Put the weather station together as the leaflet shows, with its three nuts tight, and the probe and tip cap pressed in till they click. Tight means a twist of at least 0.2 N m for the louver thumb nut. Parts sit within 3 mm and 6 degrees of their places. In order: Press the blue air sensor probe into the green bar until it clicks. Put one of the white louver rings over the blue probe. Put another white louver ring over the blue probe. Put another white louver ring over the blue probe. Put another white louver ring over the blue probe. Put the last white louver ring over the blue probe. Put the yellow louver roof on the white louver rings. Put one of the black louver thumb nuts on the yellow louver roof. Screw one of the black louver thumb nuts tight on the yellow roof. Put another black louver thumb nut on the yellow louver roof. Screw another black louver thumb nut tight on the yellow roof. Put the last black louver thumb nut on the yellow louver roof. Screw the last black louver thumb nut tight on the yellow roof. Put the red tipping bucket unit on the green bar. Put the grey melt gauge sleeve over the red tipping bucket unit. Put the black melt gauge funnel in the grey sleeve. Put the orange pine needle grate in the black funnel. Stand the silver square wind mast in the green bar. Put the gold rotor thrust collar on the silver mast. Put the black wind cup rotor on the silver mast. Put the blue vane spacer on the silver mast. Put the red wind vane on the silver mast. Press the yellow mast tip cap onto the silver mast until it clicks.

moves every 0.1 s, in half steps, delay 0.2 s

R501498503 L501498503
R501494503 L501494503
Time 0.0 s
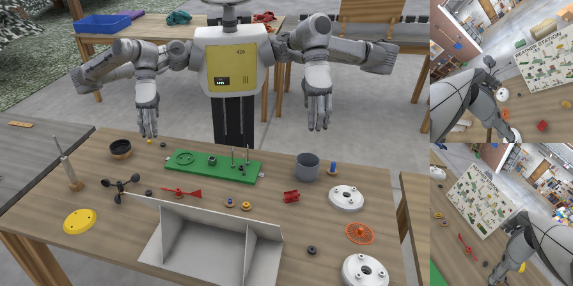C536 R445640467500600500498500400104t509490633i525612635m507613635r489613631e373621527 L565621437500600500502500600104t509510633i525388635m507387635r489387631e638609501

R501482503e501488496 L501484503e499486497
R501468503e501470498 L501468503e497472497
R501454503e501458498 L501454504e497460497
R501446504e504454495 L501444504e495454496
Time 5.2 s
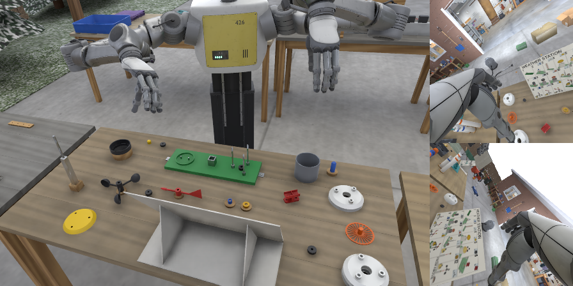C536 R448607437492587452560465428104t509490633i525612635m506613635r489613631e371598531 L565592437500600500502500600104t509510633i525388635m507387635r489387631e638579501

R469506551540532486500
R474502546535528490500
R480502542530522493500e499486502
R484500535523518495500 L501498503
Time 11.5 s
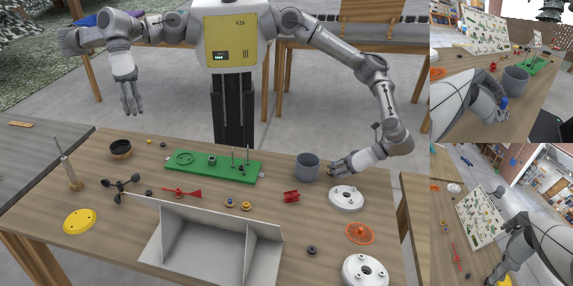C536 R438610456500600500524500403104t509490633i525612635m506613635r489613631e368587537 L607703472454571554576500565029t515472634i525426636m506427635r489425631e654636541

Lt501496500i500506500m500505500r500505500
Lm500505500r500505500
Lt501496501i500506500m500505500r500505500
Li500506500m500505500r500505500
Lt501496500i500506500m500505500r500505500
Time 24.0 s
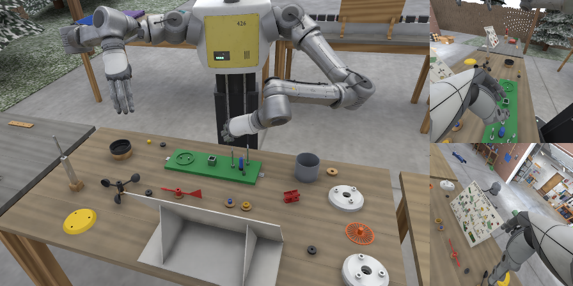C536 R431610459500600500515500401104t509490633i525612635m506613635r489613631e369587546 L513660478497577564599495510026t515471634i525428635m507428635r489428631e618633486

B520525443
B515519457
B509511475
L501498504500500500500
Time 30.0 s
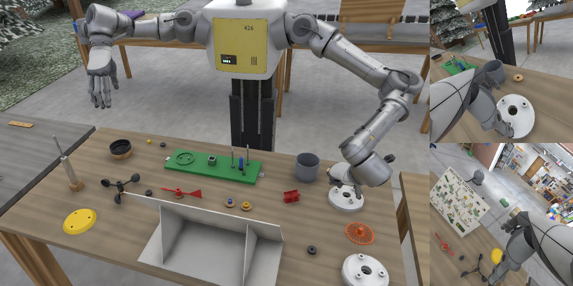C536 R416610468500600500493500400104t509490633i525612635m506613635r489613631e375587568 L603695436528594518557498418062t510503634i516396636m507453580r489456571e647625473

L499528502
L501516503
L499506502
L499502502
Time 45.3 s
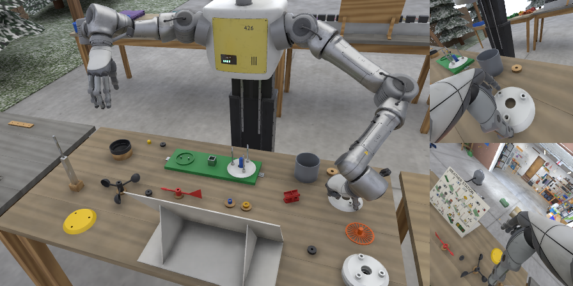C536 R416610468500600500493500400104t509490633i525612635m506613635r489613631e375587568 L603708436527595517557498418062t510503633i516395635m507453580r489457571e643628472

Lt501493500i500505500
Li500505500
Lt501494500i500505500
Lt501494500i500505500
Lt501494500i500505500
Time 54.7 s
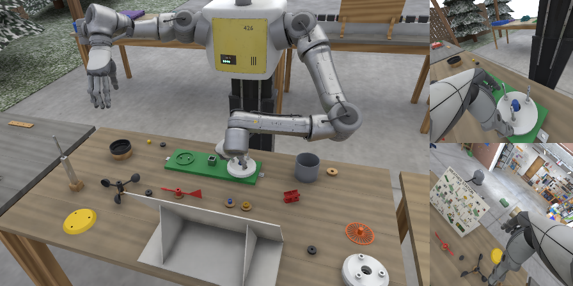C536 R416611468500600500493500400104t509490633i525612635m506613635r489613631e375587568 L511690477531592526568498427060t510501634i517397635m507453580r489456571e597641456

L501472485500488500500
L512478475500480500500
L523480461499472502500
L534486454499464502500
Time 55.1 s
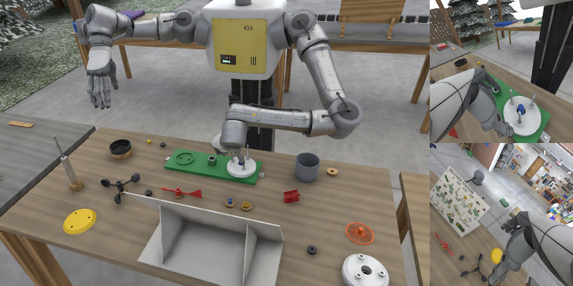C536 R416611468500600500493500400104t509490633i525612635m506613635r489613631e375587568 L509682474529591528571498430061t510502634i516396635m507453580r489456571e596636453

L541492450500462500500
L544496449500460500500
L544498449497460501500
L545502452497460501500
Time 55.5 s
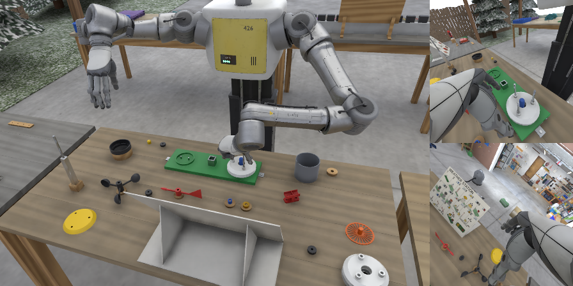C536 R416611468500600500493500400104t509490633i525612635m506613635r489613631e375587568 L515679465522592534586498448061t510502634i516396635m507453580r489456571e608633454

L547502452498462499500
L547504452500462500500
L545504452497462501500
L545506452497460501500
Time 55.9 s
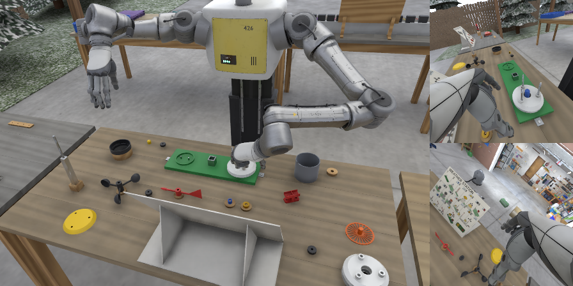C536 R416611468500600500493500400104t509490633i525612635m506613635r489613631e375587568 L523679454511592537597498475061t510502634i516396635m507453580r489456571e623631459

L546506454498460499500
L546506454498462499500
L546506454498462499500
L546506456498460499500
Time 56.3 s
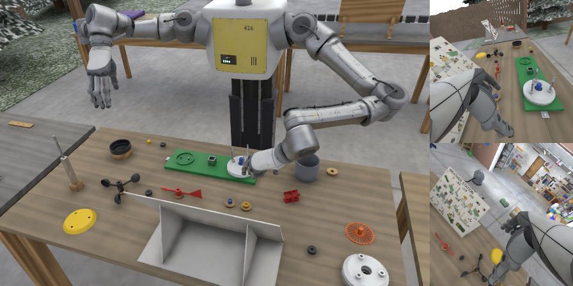C536 R416611468500600500493500400104t509490633i525612635m506613635r489613631e375587568 L532680443500592538600498504061t510502634i516396635m507453580r489456571e634629465

L546506456498460499500
L544506455498462499500
L545506453498462499500
L546506454498460499500
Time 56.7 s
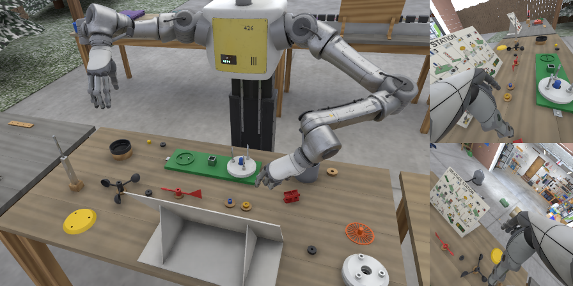C536 R416611468500600500493500400104t509490633i525612635m506613635r489613631e375587568 L541681433489593536595498532061t510502634i516396635m507453580r489456571e643627472

L546506456498460499500
L545506458498460499500
L543504457498462499500
L544506455496462499500
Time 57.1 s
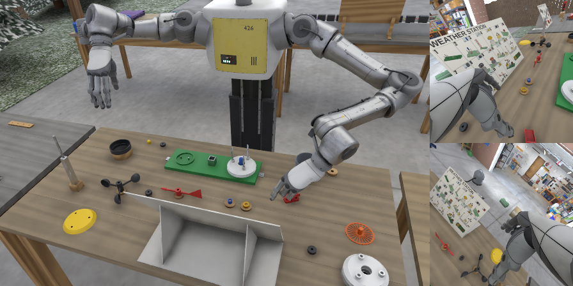C536 R416611468500600500493500400104t509490633i525612635m506613635r489613631e375587568 L551683423480593531581498558061t510502634i516396635m507453580r489456571e649626477

L544506455496460499500
L544506455498460499500
L541506457499460497500
L541508457499460497500
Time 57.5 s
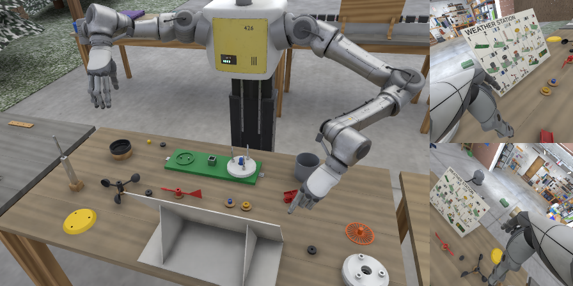C536 R416610468500600500493500400104t509490633i525612635m506613635r489613631e375587568 L560684413472593523562498579061t510502634i516396635m507453580r489456571e653626482

L542506455499460497500
L543506457499462497500
L541506457498462499500
L541506457499460497500
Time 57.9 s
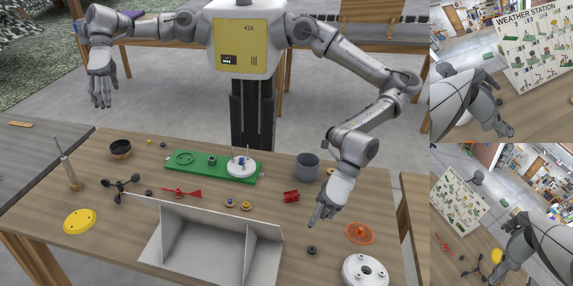C536 R416610468500600500493500400104t509490633i525612635m506613635r489613631e375587568 L569686402468594515537498593061t510502634i516396635m507453580r489456571e654630485

L541506457499460497500
L541506457499460497500
L539506456499460497500
L539506456499460497500
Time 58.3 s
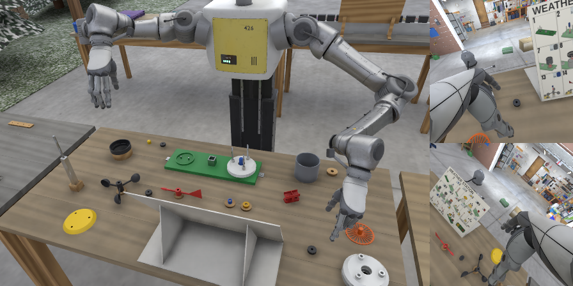C536 R416610468500600500493500400104t509490633i525612635m506613635r489613631e375587568 L578687392466594505509498600061t510502634i516396635m507453580r489456571e652636486

L539506456499460497500
L539506456499460497500
L539506456501460498500e465518478
L537506457501462498500e464514474
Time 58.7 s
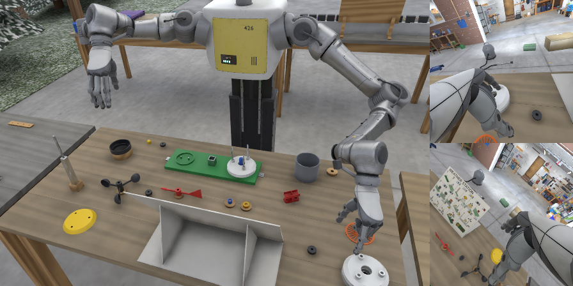C536 R416610468500600500493500400104t509490633i525612635m506613635r489613631e375587568 L586689382466594495480498598061t510502634i517396635m507453580r489456571e647642486

L536504459499464497500
L530504466499468497500
L524502472501474498500
L516500482501482498500
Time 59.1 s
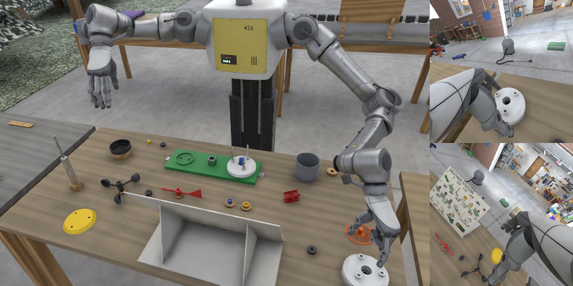C536 R416611468500600500493500400104t509490633i525612635m506613635r489613631e375587568 L595690372469594487455498589061t510502634i516396635m507453580r489456571e641645482

L510500489501488498500
hold
hold
hold
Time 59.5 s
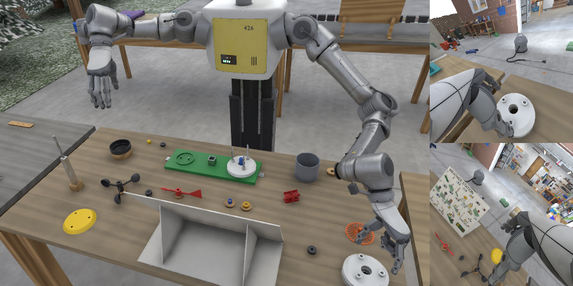C536 R416610468500600500493500400104t509490633i525612635m506613635r489613631e375587568 L599691367472595483442498582061t510502634i516396635m507453580r489456571e637646479

hold
hold
L499498502
L497498501
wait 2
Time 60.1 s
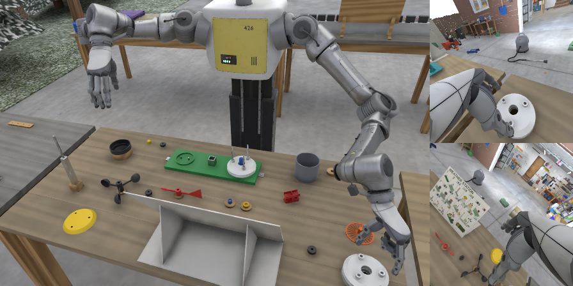C536 R416610468500600500493500400104t509490633i525612635m506613635r489613631e375587568 L599691367473595483442498581061t510502634i516396635m507453580r489456571e636646478

hold
L499512504
L498528506498498499500
L498536506
L499536504
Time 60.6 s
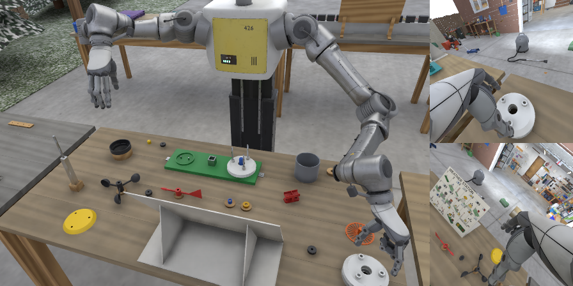C536 R416610468500600500493500400104t509490633i525612635m506613635r489613631e375587568 L599693367473595483442498581061t510502634i516396635m507453580r489456571e636647478

L499526502
L499516502
L501508503
hold
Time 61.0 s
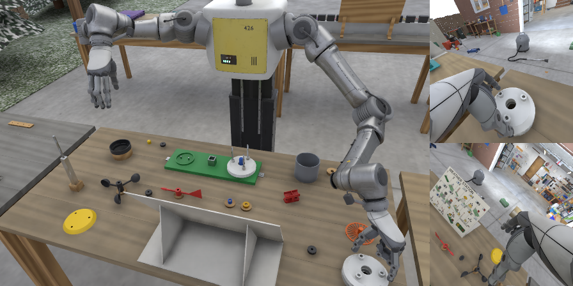C536 R416610468500600500493500400104t509490633i525612635m506613635r489613631e375587568 L598699368473595482441499581061t510502634i516396635m507453580r489456571e633650480

hold
Lt500499500i500502500
Lt501496500i500505500
Li500505500
Lt501496500i500505500
Lt501496500i500505500
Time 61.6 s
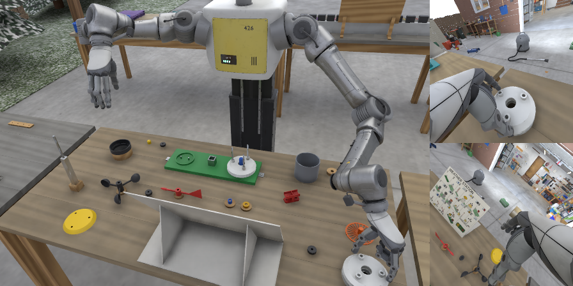C536 R416610468500600500493500400104t509490633i525612635m506613635r489613631e375587568 L599700368473595482441499581059t510501634i517399635m507453580r489456571e633651480

Lt501496500i500505500
Lt501496500i500505500
Lt500501500i500505500
Lt500497500
Lt500491500i500508500m500500497r500500497
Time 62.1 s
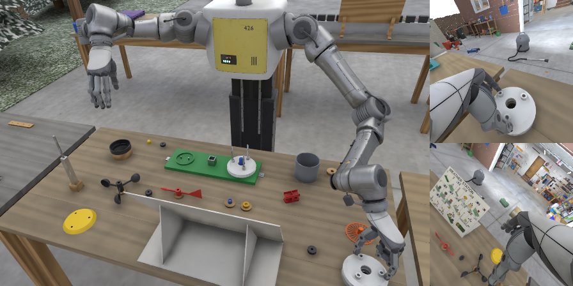C536 R416610468500600500493500400104t509490633i525612635m506613635r489613631e375587568 L599700368473595482441499581050t511495634i517405635m507453580r489456571e633651480

L499498502t500490500i500506500
Lt500490500i500508500m500500496r500500497
Lt500490500i500509500m500500497r500500497
Lt500491500m500500497r500500497
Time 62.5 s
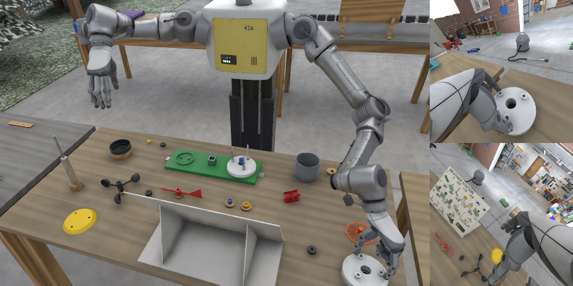C536 R416610468500600500493500400104t509490633i525612635m506613635r489613631e375587568 L598700368473595482441499581049t511495634i516406635m507453577r489456569e633651480

Lt500491500m500500497r500500497
L501496503t500491500m500500497r500499497
L501488503t500491500m500500497r500499497
L499478502t500491500i501509500m500500497
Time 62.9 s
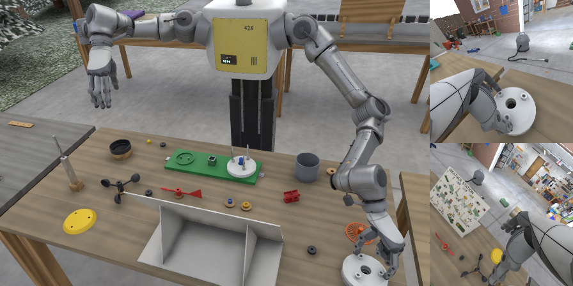C536 R416610468500600500493500400104t509490633i525612635m506613635r489613631e375587568 L598700368473595482441499581049t511494634i516406635m507453573r489456565e633651480

L499472502500504500500t500491500m500499498r500499498e509484492
L499472504499508502500t500491500m500499498e514480494
L494468513499516502500t500491500m500499499r500499499
L486468525499524502500t499491500
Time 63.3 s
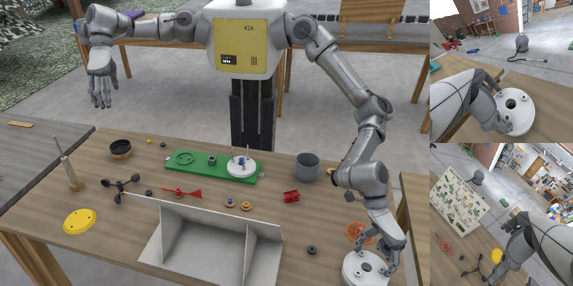C536 R416611468500600500493500400104t509490633i525612635m506613635r489613631e375587568 L598696368473595482442499582049t511494634i517406635m507453570r489455562e634649480

L476466536499532502500t499491500
L469470545499538502500t499491500
L465472550499540502500t499491500
L464478552501540503500t499491500
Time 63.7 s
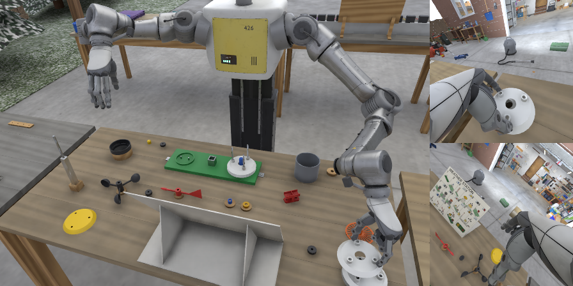C536 R416610468500600500493500400104t509490633i525612635m506613635r489613631e375587568 L594690373469594487459499591049t511494634i517406635m507452569r489454561e641645482

L462480551501540503500t499491500
L462482551501540504500t499491500
L460482552501540504500t499491500
L462484553501540503500t499491500
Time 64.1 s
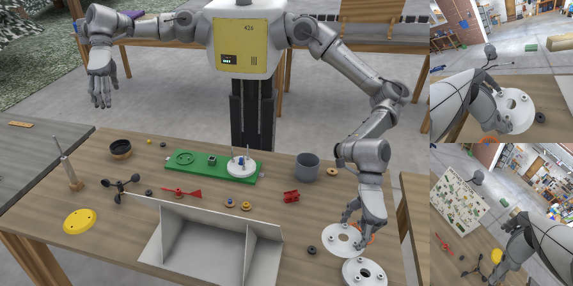C536 R416610468500600500493500400104t509490633i525612635m506613635r489613631e375587568 L586686384466594496486499599049t511494634i517406635m507452569r489454561e649640486

L462486553501540503500t499491500
L460486552501540504500t499491500e518460495
L460486552501540504500t499491500
L462486553501540503500t499491500
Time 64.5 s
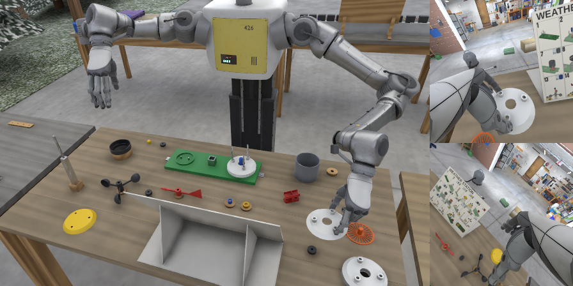C536 R416610468500600500493500400104t509490633i525612635m506613635r489613631e375587568 L578683395465594506515499599049t511494634i517406635m507452569r489454561e654633487

L462486553501540503500t499491500
L459486554501540503500t499491500
L457486553503540503500t499491500
L457486553503542503500t499491500
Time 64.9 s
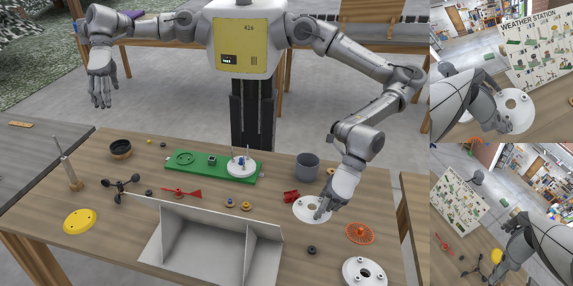C536 R416610468500600500493500400104t509490633i525612635m506613635r489613631e375587568 L570681406467593516542499591049t511494634i517406635m507452569r489454561e657626486

L458484552501542503500t499491500
L460486552502540501500t499491500
L460486552504540501500t499491500
L457486553503540503500t499491500
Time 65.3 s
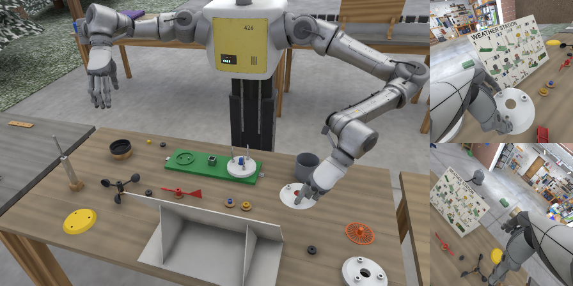C536 R416611468500600500493500400104t509490633i525612635m506613635r489613631e375587568 L561678417472593526567499575049t511494634i517406635m507452569r489454561e657621483

L457488553503540503500t499491500
L457486553502540501500t499491500
L457486553502540501500t499491500
L457486553504540501500t499491500
